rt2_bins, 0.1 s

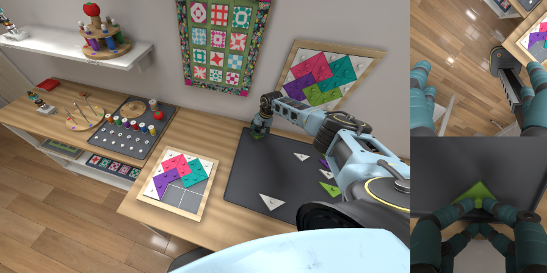R 535 -480 29, 9 -6 -99, 57 82 0, 7, tips 19 -12 131, 19 11 131, -19 7 131, -19 -5 131. L 472 390 553, 0 0 -100, 0 -100 0, 112, tips 19 66 131, 19 -66 131, -19 -66 131, -19 66 131. Base. Head -21 52. Camera 124 -27 685, 57 -22 -79, -36 -93 0

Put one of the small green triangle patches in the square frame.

0 128 128 132 128 128 128 255 128 128 128 128 128 128 128 128 128 128 128 128 128 128 128 128 128 128 0 128 128 128 128 128 128 128 128 128 128 128 128 128 128 128 128 128
